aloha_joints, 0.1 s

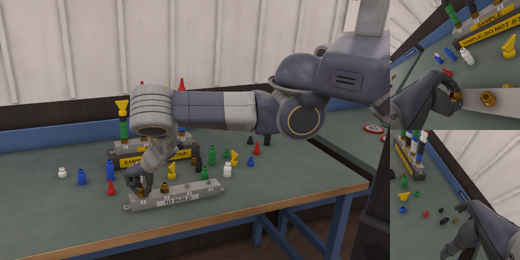R joints 94 60 -63 111 65 -86 2, 407 -417 1107, 0 0 -100, 100 0 0, 96, tips 15 -12 123, 24 105 124, 6 106 125, -10 40 66, -21 39 60. L joints 45 88 -131 87 36 -33 89, 555 255 907, 2 0 -100, -100 -6 -2, 20, tips 16 -29 124, 24 -62 125, 6 -65 125, -10 -41 58, -21 -41 53. Torso joints 685. Base. Camera -221 866 1555, 61 -68 -40, -74 -67 2
[0.782, 1.540, -2.282, 1.517, 0.626, -0.573, 1.551, 0.21, 0.016, -0.029, 0.124, 0.024, -0.062, 0.125, 0.006, -0.065, 0.125, -0.010, -0.041, 0.058, -0.021, -0.041, 0.053, 1.638, 1.043, -1.108, 1.935, 1.135, -1.497, 0.042, 1.00, 0.015, -0.012, 0.123, 0.024, 0.105, 0.124, 0.006, 0.106, 0.125, -0.010, 0.040, 0.066, -0.021, 0.039, 0.060, 0.685, 0.000, 0.000, 0.000]

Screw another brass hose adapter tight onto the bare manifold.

[0.775, 1.603, -2.381, 1.465, 0.658, -0.294, 1.386, 0.05, 0.016, -0.050, 0.117, 0.022, -0.054, 0.122, 0.006, -0.055, 0.121, -0.011, -0.042, 0.057, -0.021, -0.042, 0.051, 1.635, 1.042, -1.110, 1.933, 1.133, -1.495, 0.042, 1.00, 0.015, -0.012, 0.123, 0.024, 0.106, 0.124, 0.005, 0.106, 0.125, -0.010, 0.040, 0.066, -0.021, 0.039, 0.060, 0.685, 0.000, 0.000, 0.000]
